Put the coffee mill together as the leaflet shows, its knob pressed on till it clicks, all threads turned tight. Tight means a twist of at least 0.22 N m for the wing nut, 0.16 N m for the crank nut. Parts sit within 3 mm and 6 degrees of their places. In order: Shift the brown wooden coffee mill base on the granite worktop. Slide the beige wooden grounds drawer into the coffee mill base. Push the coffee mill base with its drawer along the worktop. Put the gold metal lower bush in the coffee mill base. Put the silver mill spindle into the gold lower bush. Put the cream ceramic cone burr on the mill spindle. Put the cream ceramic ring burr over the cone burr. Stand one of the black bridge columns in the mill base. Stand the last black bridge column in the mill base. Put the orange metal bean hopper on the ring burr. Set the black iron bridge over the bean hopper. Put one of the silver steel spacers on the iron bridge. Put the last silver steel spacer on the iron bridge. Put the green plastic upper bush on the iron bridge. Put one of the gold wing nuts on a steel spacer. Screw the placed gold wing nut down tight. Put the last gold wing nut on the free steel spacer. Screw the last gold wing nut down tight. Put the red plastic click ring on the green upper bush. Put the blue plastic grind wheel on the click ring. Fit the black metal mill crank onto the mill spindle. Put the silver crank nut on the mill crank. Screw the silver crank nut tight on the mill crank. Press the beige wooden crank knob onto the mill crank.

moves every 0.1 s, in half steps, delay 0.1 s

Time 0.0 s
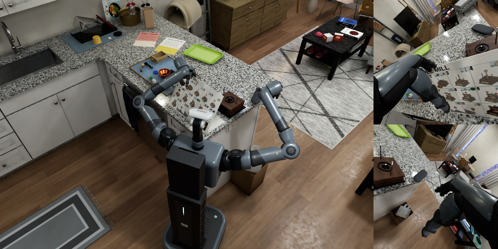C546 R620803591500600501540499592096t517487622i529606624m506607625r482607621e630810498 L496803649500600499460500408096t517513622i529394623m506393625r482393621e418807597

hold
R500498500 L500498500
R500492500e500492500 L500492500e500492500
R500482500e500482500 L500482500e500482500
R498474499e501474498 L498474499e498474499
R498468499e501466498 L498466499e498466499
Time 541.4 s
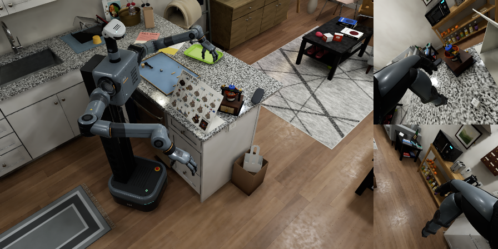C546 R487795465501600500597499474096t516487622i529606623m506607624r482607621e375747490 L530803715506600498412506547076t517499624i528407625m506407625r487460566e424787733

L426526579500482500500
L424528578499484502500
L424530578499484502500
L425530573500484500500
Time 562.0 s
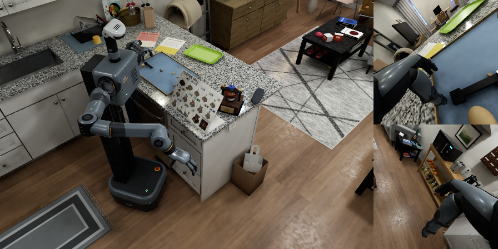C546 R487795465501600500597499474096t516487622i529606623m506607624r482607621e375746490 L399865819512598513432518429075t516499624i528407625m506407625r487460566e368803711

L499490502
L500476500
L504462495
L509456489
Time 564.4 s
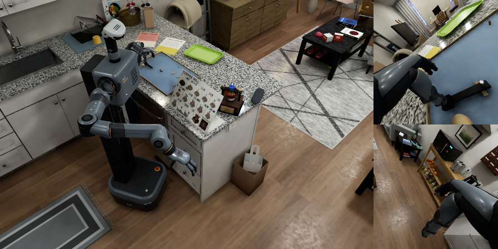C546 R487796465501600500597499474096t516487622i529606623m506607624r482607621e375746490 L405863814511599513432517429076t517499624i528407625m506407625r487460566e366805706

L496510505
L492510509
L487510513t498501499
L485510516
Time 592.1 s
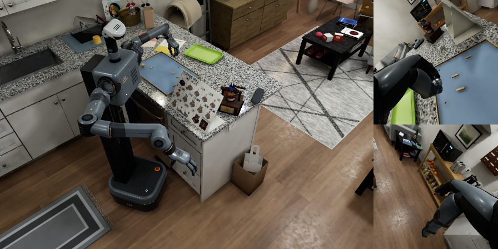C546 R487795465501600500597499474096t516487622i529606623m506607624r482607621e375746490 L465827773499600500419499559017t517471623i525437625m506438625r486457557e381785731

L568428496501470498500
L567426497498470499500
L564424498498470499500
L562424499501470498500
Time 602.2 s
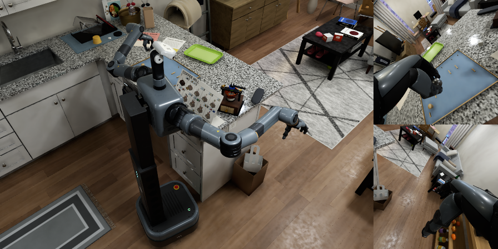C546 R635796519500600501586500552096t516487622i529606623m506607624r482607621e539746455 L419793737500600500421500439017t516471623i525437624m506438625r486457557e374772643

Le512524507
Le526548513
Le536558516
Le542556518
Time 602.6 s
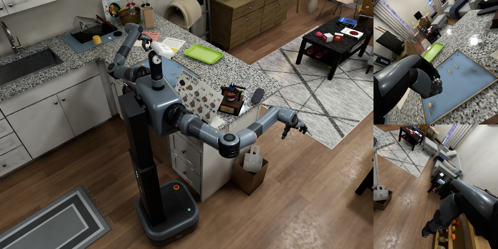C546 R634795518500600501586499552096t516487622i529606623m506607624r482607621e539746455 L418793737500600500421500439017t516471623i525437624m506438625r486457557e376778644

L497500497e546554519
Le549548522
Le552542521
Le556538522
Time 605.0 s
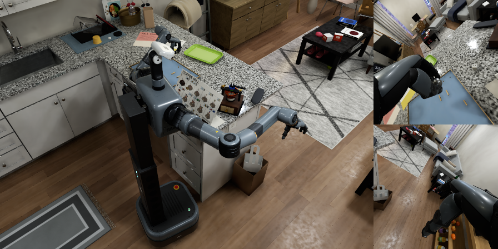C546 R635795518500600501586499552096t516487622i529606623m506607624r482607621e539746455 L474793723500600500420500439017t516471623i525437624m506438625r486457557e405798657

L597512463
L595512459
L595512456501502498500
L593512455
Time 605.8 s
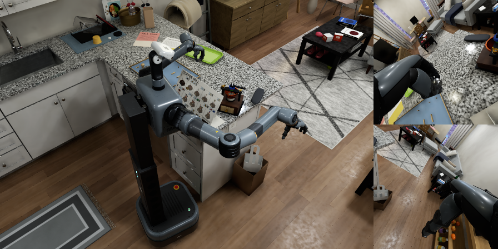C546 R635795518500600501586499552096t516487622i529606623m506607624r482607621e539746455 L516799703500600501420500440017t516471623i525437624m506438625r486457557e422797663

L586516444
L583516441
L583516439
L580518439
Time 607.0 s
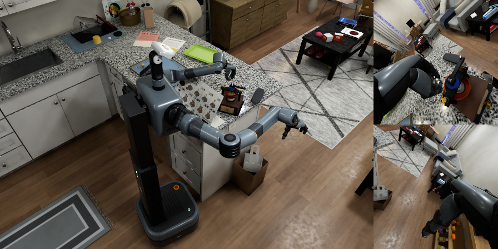C546 R635796518500600501586499552096t516487622i529606623m506607624r482607621e539746455 L567813663500600502420501440017t516471623i525437624m506438625r486457557e463800656

L514516483
L505510494
hold
hold
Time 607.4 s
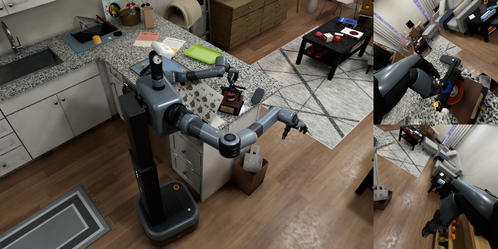C546 R635795518500600501586499552096t516487622i529606623m506607624r482607621e539746455 L570816660501600502420502440017t516471623i525437624m506438625r486457557e466801654

hold
L503502503499500502500
L507506503
L506506502499500502500
L502508501
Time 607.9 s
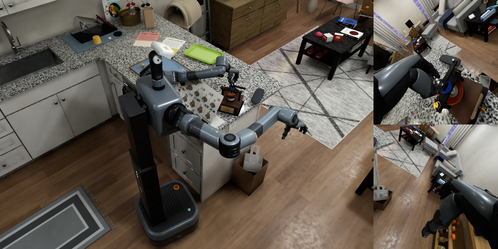C546 R635795518500600501586499552096t516487622i529606623m506607624r482607621e539747455 L571816660500600501420501440017t516471623i525437624m506438625r486457557e467800654

L500508500
L498508499
L497506500t500488497
L500506500
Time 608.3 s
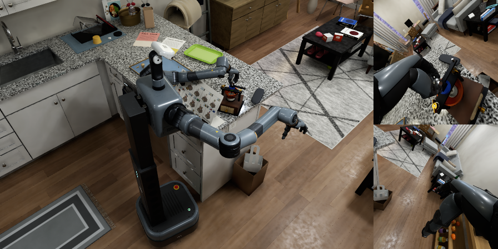C546 R635795518500600501586499552096t516487622i529606623m506607624r482607621e539747455 L571818660500600501420500440017t516471623i525437624m506438625r486457557e467801653

L500504500
hold
hold
hold
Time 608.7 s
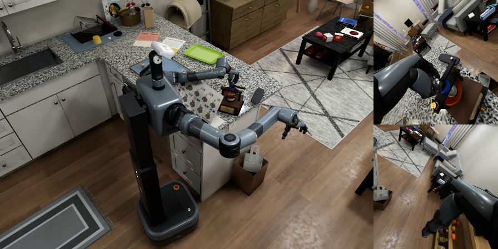C546 R635796518500600501586499552096t516487622i529606623m506607624r482607621e539747455 L571819660500600501420500440017t516471623i525437624m506438625r486457557e467801653

hold
hold
L500496500
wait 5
Lt502488497
L498496499499500502500
hold
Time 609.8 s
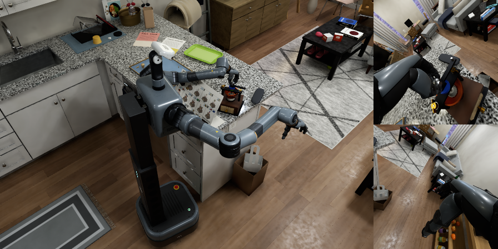C546 R635795519500600501586499552096t516487622i529606623m506607624r482607621e539747455 L571819660499600500420500440017t516471623i525437624m506438625r486457557e467801653

L498498499t501491498i500504498m500504498
Lt500497500i500501500m500501500
Lt500501500i500499500m500499500
Lt500501500i500499500m500499500
Lt500502500i500498500m500498500
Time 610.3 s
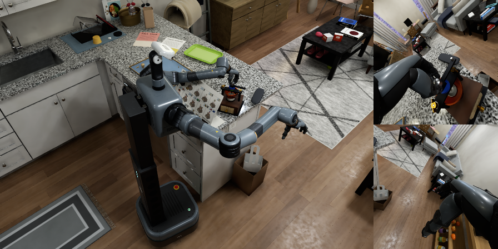C546 R635796519500600501586499552096t516487622i529606623m506607624r482607621e539747455 L571819660499600500420499440019t516472624i525436625m506437625r486457557e467801653

Lt500502500i500498500m500498500
Lt500503500i500497500m500497500
hold
Lt500501499m500497499r500501504
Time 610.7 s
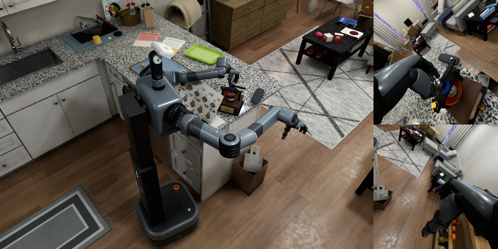C546 R635795518500600501586499552096t516487622i529606623m506607624r482607621e539746455 L571819660499600500420499440025t516475624i525433624m506434625r486457557e467801653

Li500499500r500501505
Lt501499500r500501505
Lr500501505
Lr500501505
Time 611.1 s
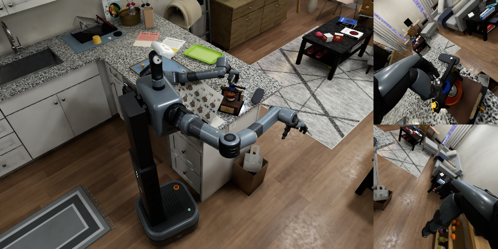C546 R635795518500600501586499552096t516487622i529606623m506607624r482607621e539747455 L571819660499600500420499440027t516475623i525432624m506431624r487459562e467801653

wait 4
L500500500
hold
hold
L500500500
Rr501492501
Rr503463497
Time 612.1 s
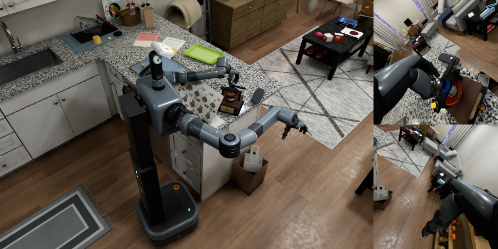C546 R635795518500600501586499552096t516487622i529606623m506607624r482607621e539747455 L571819660499600500420499440027t517475624i525432624m506431624r487460567e467801653

Rr505438472
Rr504446453
Rr501473452
hold
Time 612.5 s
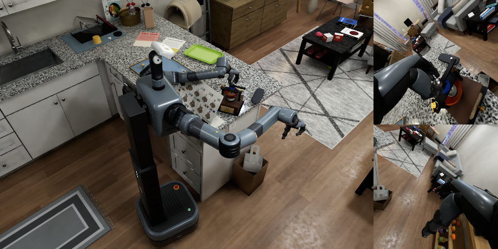C546 R635795518500600501586499552096t516487622i529606623m506607624r487545595e539747455 L571819660499600500420499440027t517475624i525432624m506431624r487460567e467801653

hold
Rr500500497
hold
hold
hold
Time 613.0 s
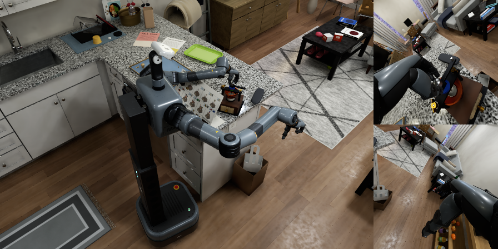C546 R635795518500600501586499552096t517487622i529606623m506607624r487540567e539747455 L571819660499600500420499440027t517475624i525432624m506431624r487460567e467801653

R500498503t500503501i500499500m500499500
R499490520501496498500t500512502i499494501m500494500
R500482541504492495500t500517502i499489501m500488500
R501482565503486493500t500514501i499490500m500488500
R501488585506480489500t500510500i499493499m500488500
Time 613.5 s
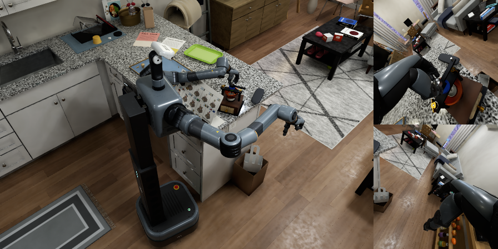C546 R635793525503600502583496555079t517501624i528595626m506598624r487540567e540747456 L571819660499600500420499440027t517475624i525432624m506431624r487460567e467801653

R498494598509476489500t500510499i499493499m500488500
R497498606509476489500t500513499i499490499m500488500
R493502607510478490500t500512500i499490500m500488500
R489506606510480490500t500504500i499488500m500488500e528522538
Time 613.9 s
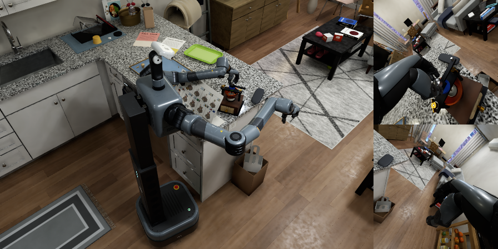C546 R635792547510599509572487569053t517514623i527584625m506583624r487540567e546752463 L571819660499600500420499440027t517475624i525432624m506431624r487460567e467801653

R483506604510480490500t500502500i500495500m500495500
R480506605510480490500t500502500i500495500m500496500
R477508605512480492500i500496500m500498500
R474510605511480493500t500501500i500498500
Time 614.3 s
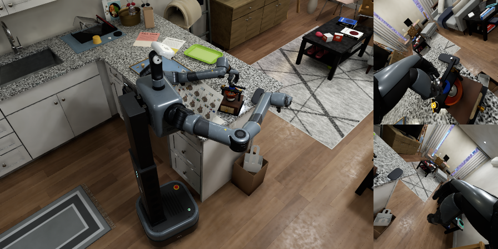C546 R631793571514597518559477577040t517519624i526576625m506575624r487540567e552758472 L571819660499600500420499440027t517475624i525432624m506431624r487460567e467801653

R470512601511480493500t501511498i500494499m500494499r500500498
R466512599511480493500t500502500i500498500m500499500r500500499e517522549
R462514598511480493500t500499500i500500501m500501500e514520550
R460514597513480493500i500502501r500500501e511524550
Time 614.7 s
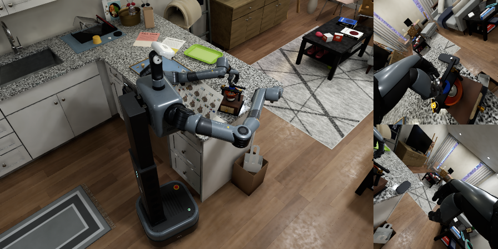C546 R624796594515595528545468584031t517524623i526571624m506571624r487540566e557764484 L571819660499600500420499440027t517475624i525432624m506431624r487460567e467801653

R456516596512480494500i500501500
R453516593512480494500
R449516592512480494500
R446518590513480497500
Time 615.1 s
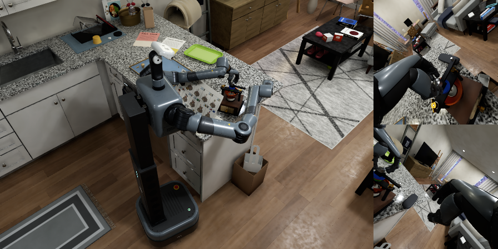C546 R614799616514591539530459586036t517521623i526573625m506573624r487540567e559769495 L571819660499600500420499440027t517475624i525432624m506431624r487460567e467801653

R444520588513478497500
R442522584514478496500
R439524582515478497500e493518553
R441526576514480499500
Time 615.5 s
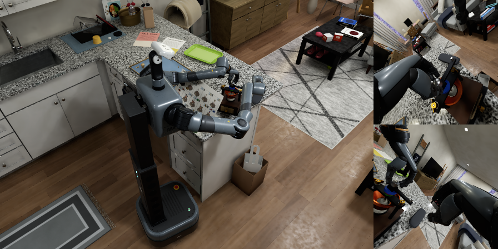C546 R601804636509587549514450585036t517520623i526573625m506573624r487540567e558775508 L571819660499600500420499440027t517475624i525432624m506431624r487460567e467801653

R450524562511482499500
R459524547511482499500
R473522530508488499500 L500500500
R485518516503494500500
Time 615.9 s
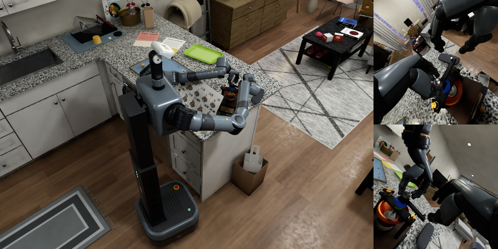C546 R591809649502582557502442582036t517520623i526573625m506573624r487540567e556780519 L571819660499600500420499440027t517475624i525432624m506431624r487460567e467801653

R493510505
R497502500
hold
hold
R500510500500502500500
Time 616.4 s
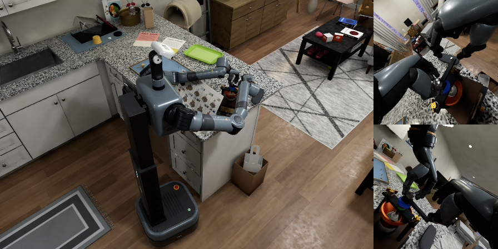C546 R589811650501582558501442582036t517520623i526573625m506573624r487540567e554782521 L571819660499600500420499440027t517475624i525432624m506431624r487460567e467801653

R499520502500506500500
R496526502500508500500
R497522500500506500500
R497520500
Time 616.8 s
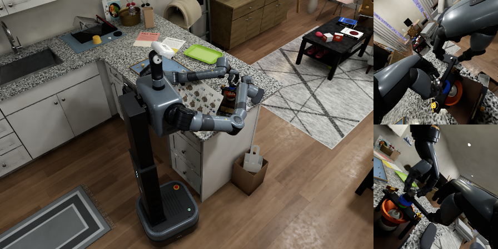C546 R589815651503582558504442581036t517520623i526573625m506573624r487540567e554783521 L571819660499600500420499440027t517475624i525432624m506431624r487460567e467801653

R499518502
R500518503
R502516501
R500514500
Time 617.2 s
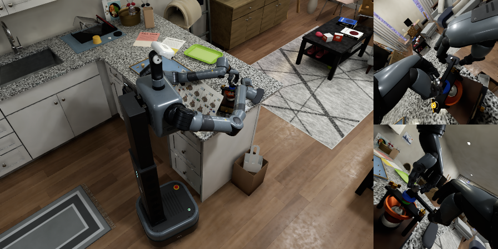C546 R589819651504582558505442581036t517520623i526573625m506573624r487540567e553785522 L571819660499600500420499440027t517475624i525432624m506431624r487460567e467801653

R499508502
R499504502
hold
hold
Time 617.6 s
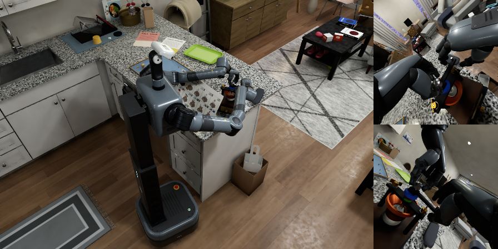C546 R589821651504582558505442581036t517520623i526573625m506573624r487540567e552786523 L571819660499600500420499440027t517475624i525432624m506431624r487460567e467801653

R501500498t500503500i500497500m500498500
Rt500505500i499494500m500495500
hold
Rt500504500i499494500m500495500
Rt500503500i499494500m500495500
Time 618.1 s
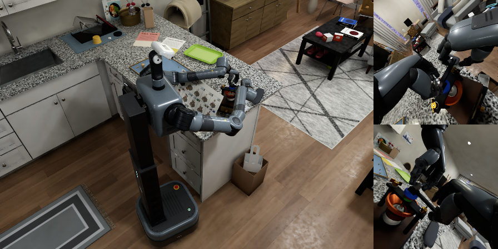C546 R589821651504582558505442581028t517524623i525568625m506569624r487540567e552786523 L571819660499600500420499440027t517475624i525432624m506431624r487460567e467801653

Rt500503500i499494499m500495500
Rt500503500i499494499m500495500
Rt500503500i499495500m500495500
Rt500504500m500495500
